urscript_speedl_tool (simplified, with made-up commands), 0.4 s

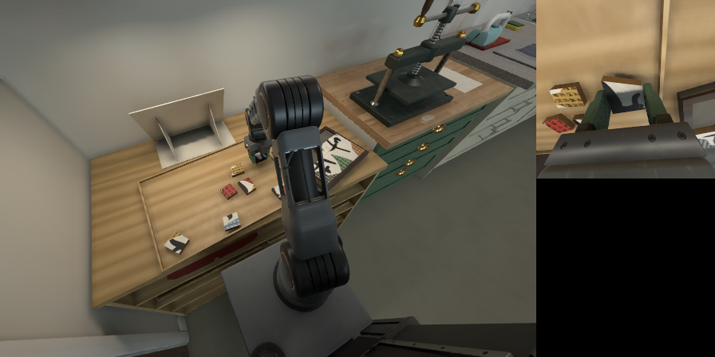R -36 620 565, 0 100 0, 86 0 51, 52. Base. Head -27 54. Camera 666, 0 81 59, 100 0 0

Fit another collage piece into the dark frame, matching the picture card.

speedl(in_tool([-0.081, 0.170, -0.039, 0.00, -0.01, 1.05]), a=5)
rq_move(120)
set_base([0.000, 0.000, 0.000])
set_head([0.00, 0.00])
